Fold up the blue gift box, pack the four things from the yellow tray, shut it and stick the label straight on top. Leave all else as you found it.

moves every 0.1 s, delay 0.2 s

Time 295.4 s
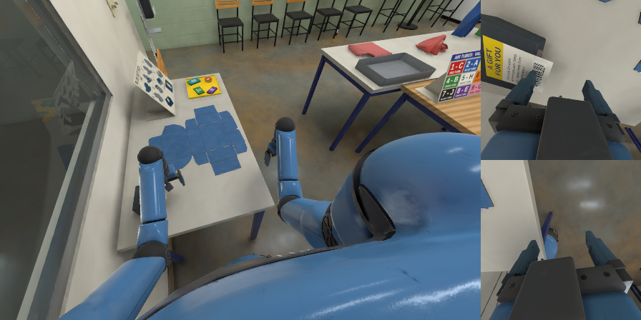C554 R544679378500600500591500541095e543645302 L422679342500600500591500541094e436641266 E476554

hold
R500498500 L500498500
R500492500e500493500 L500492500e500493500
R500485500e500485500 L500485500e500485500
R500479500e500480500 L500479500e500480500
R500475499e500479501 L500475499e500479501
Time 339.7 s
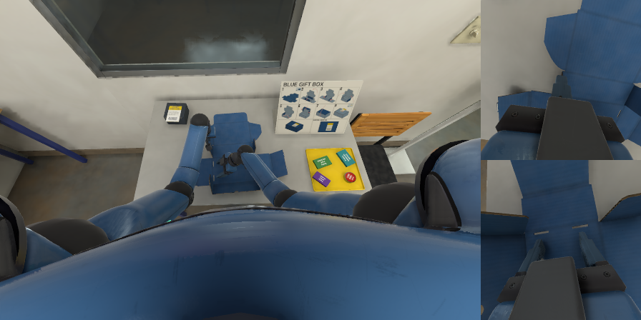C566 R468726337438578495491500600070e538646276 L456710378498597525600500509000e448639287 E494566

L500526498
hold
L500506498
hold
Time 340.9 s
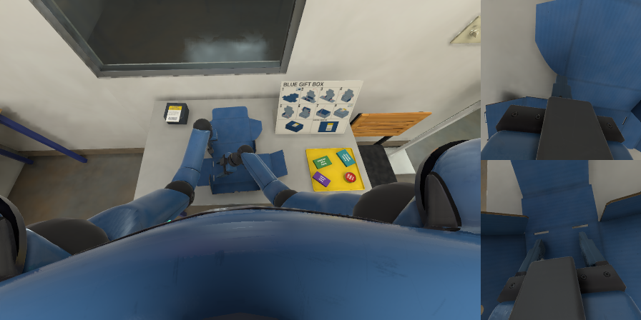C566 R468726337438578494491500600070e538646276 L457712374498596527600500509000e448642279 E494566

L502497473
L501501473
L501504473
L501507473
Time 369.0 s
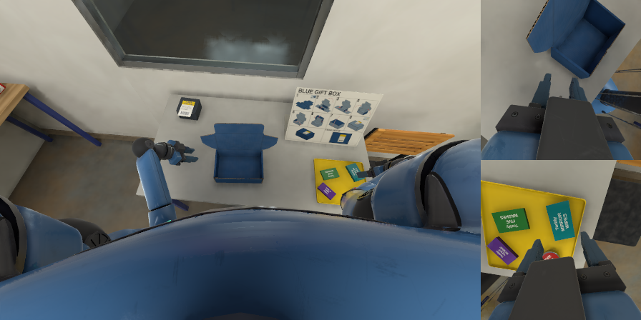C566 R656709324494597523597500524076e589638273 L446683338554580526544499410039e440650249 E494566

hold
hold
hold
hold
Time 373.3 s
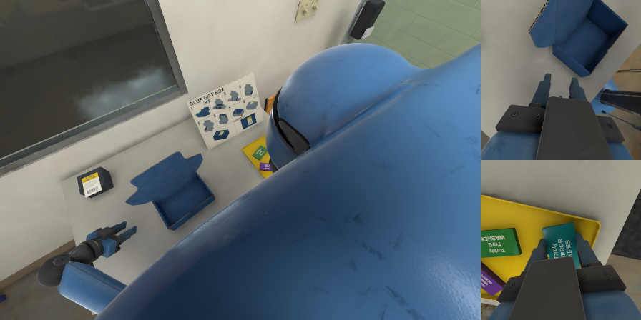C562 R551728408480597513554500584057e541634332 L390685274522580556593499464039e447651205 E451562

R500480499
R500481499
R500488499
hold
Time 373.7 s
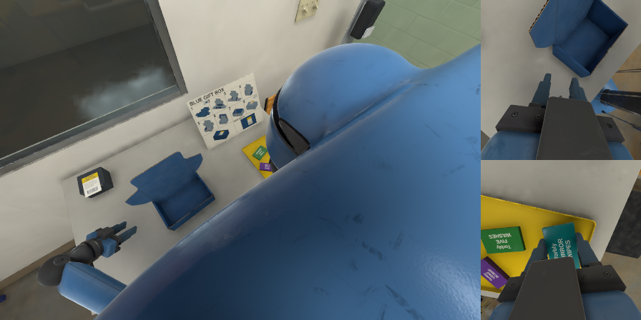C562 R551721408480597513554500584057e539638328 L390684274522580556593499464039e447651205 E451562

hold
hold
hold
hold
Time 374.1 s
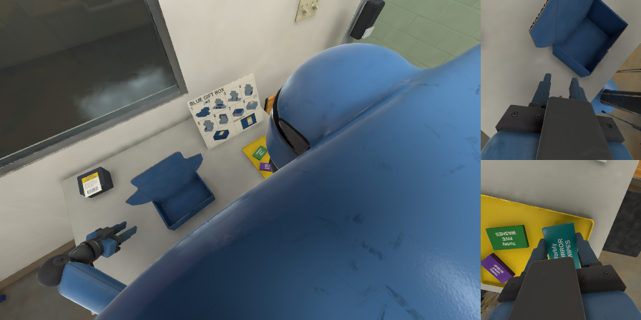C562 R551719408480597513554500584057e539638327 L390684274522580556593499464039e447651205 E451562

hold
hold
R500499500
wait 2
R493488495499502500500
R484477489498503499500
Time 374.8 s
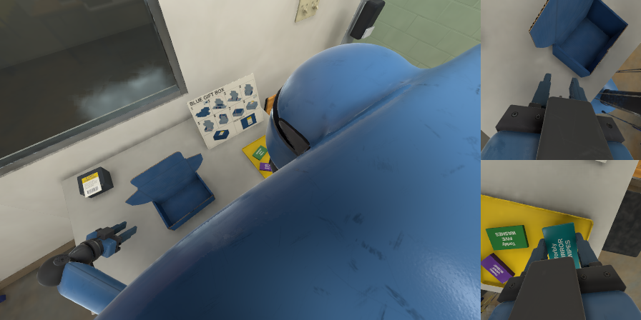C562 R551719408480597513554500584057e539638327 L390685274522580556593499464039e447651205 E451562

R473476481497504499500
R463479475497505499500
R459483472497505499500
R459486471497505499500
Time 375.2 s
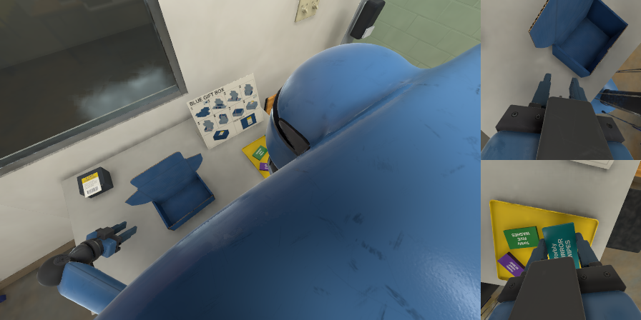C562 R542710402482598512559501581057e532644316 L390684274522580556593499464039e447651205 E451562

R459488470498504499500
R460489469498503500500
R460490468498503500500
R460491468499503500500
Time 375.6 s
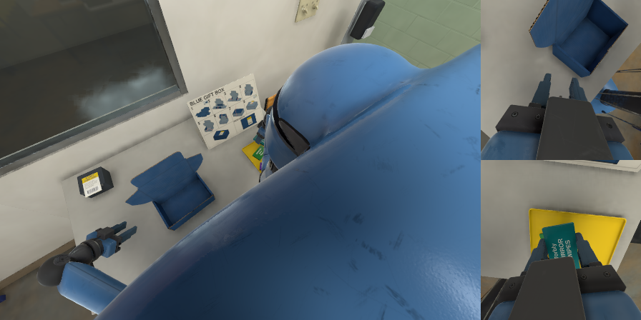C562 R524704389485598510564502577057e526649302 L390685274522580556593499464039e447651205 E451562

R460491467499502500500
R461491467499502500500
R461492467
R461493467500501500500
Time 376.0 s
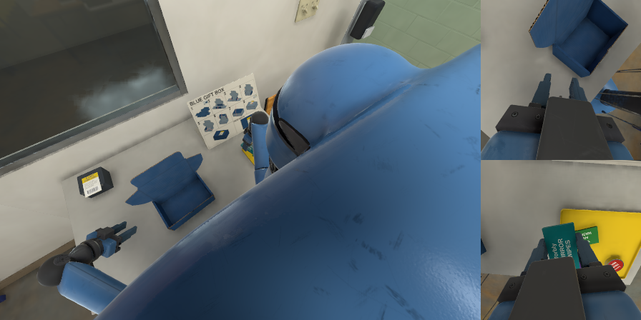C562 R506700375486599509567503574057e524651290 L390685274522580556593499464039e447651205 E451562

R461494467
R461494466501501501500
R461495465
R462496465502500501500
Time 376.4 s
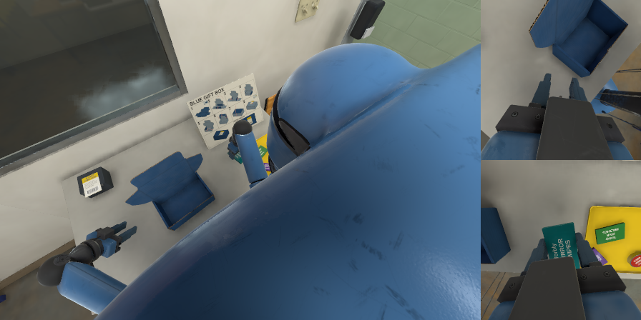C562 R489697361487599510569502573057e526651280 L390685274522580556593499464039e447651205 E451562

R463497467502500501500
R464497468502500501500
R463497468502500501500
R462498467502501501500
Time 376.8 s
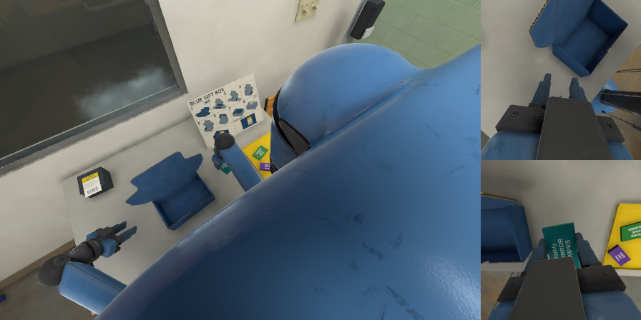C562 R473695346487598513569500572057e530651277 L390685274522580556593499464039e447651205 E451562

R461498467502502501500
R460498467502502501500
R459499467502502501500
R459499467501502501500
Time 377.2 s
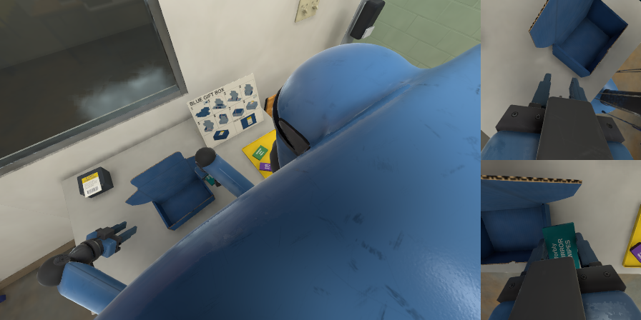C562 R456694332486597518571497570057e530651280 L390684274522580556593499464039e447651205 E451562

R459500467500503501500
R459502468500503501500
R459506469500503501500
R460510469499504501500
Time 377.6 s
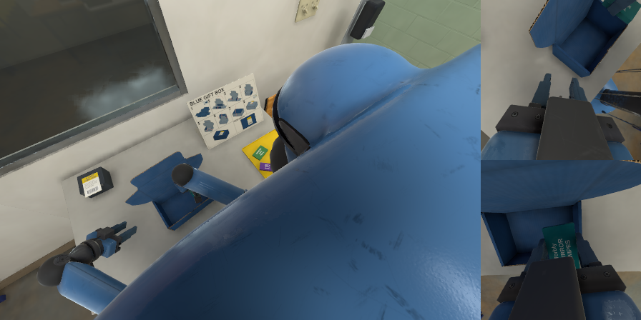C562 R438694317486597520574496567057e520651284 L390685274522580556593499464039e447651205 E451562

R466514474498503502500
R474516481498502502500
R486511489
R496503496499500501500
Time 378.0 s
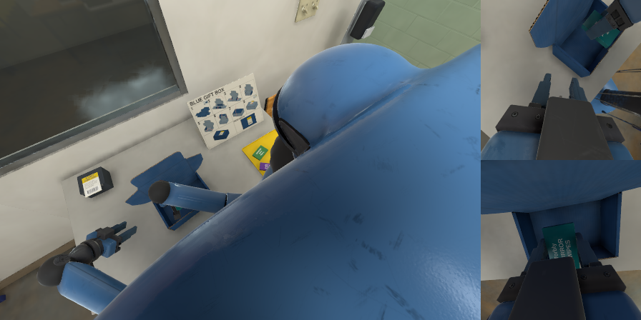C562 R421700305486597520578499563057e509650284 L390685274522580556593499464039e447651205 E451562

hold
hold
R498515504
R496531506
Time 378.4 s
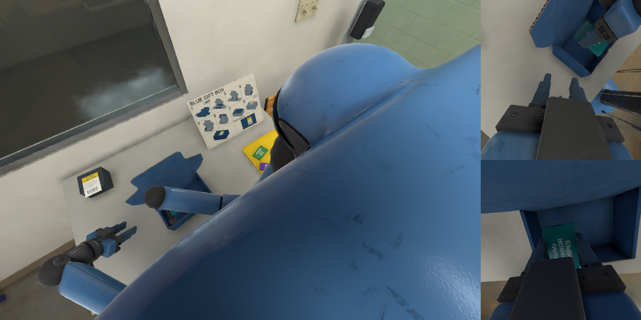C562 R420701304485597519578500563057e508650284 L390684274522580556593499464039e447651205 E451562

R496538505
R498539503
R499536501
R500531501
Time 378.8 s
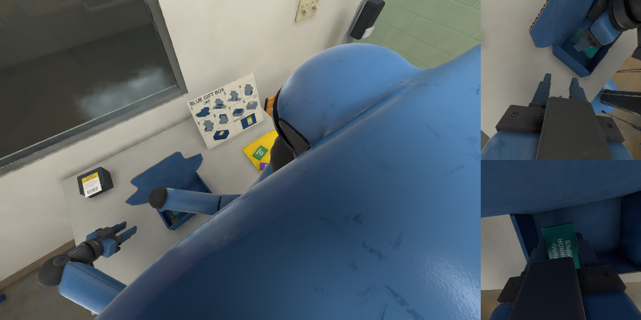C562 R419715306485597519578499563057e506649285 L390685274522580556593499464039e447651205 E451562

R500523500
R501515500500500500517
R500506500
R500501500
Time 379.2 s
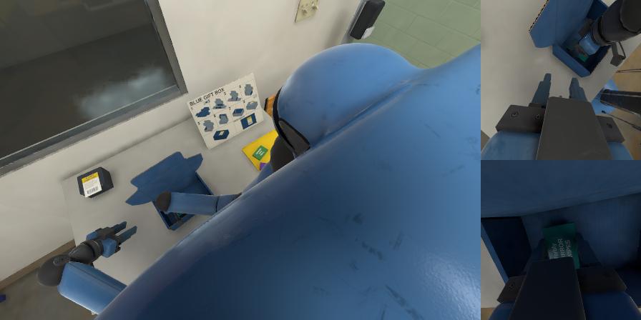C562 R418727306485597519578500563057e503648285 L390684274522580556593499464039e447651205 E451562

hold
hold
hold
hold
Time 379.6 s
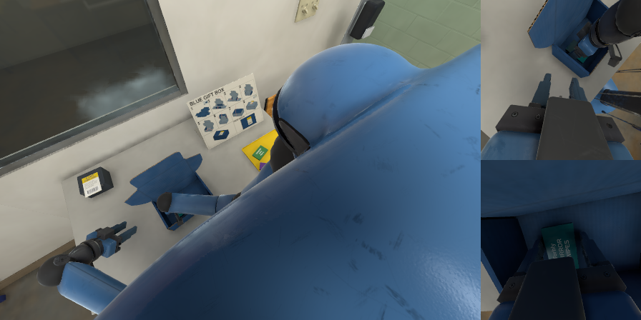C562 R418728306485597519578500563074e503648285 L390685274522580556593499464039e447651205 E451562

hold
R500483500
R500466499
R502455497
R504451497500501500500
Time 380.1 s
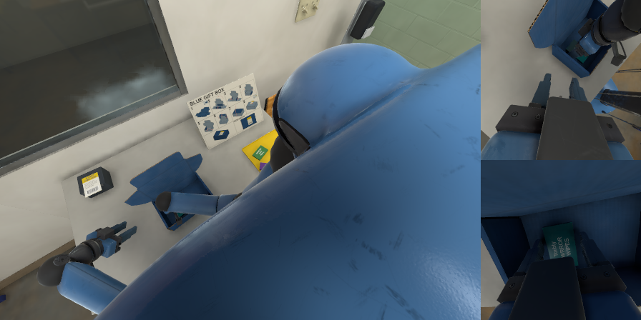C562 R418721306485597519578500563074e505649285 L390685274522580556593499464039e447651205 E451562

R506452499500503500500
R510458503500506500503
R521465513500510499500
R532472523499514499500
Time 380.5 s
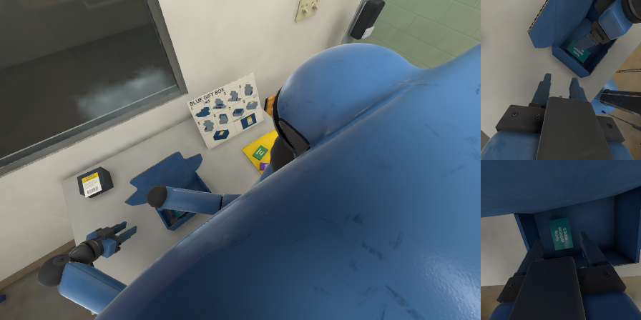C562 R421700305485597520581501559074e509650285 L390684274522580556593499464039e447651205 E451562

R539480528499515500500
R542485530500515499504
R544489530500515499500
R543492531500515499500
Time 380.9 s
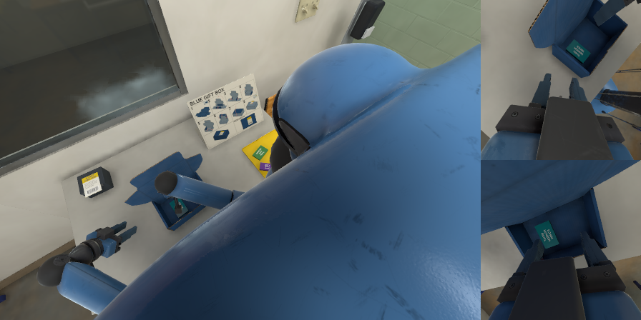C562 R437690316490597521591501541078e518651284 L390685274522580556593499464039e447651205 E451562

R543495531500514499500
R543496531501514499500
R543498531501514499500
R544499532501515499503
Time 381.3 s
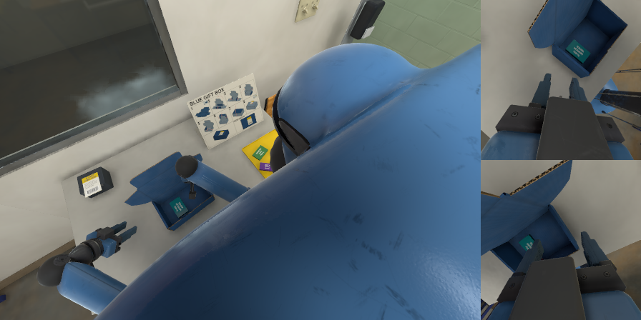C562 R458688331495597522598501518078e527651281 L390685274522580556593499464039e447651205 E451562

R544501532501515499500
R544502532501514499500
R544504531501514499500
R544505531501515499500
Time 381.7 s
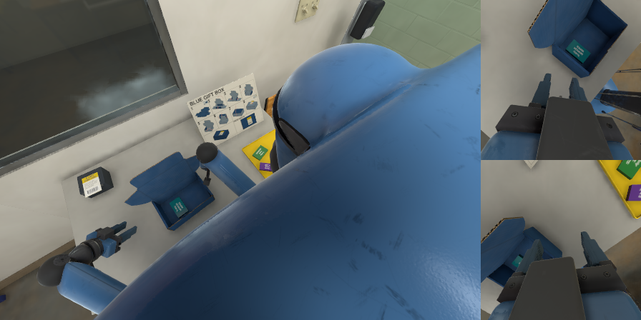C562 R475688344500597523600500499081e531651277 L390684274522580556593499464039e447651205 E451562

R543506531501515499500
R543508531501514499500
R543510530501514499500
R544511529501514499500
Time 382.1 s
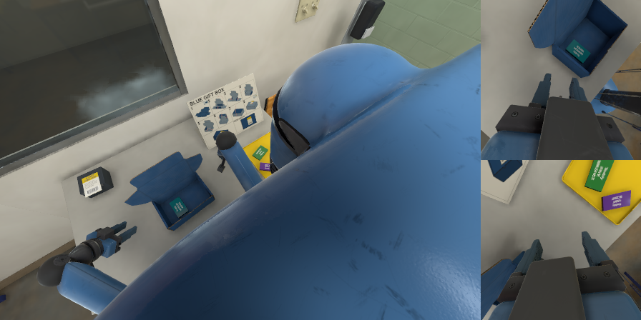C562 R493691357505597523597500478081e529651275 L390685274522580556593499464039e447651205 E451562

R543514529501514499500
R542516529501514499500
R541520527500514499500
R538524525500514500500
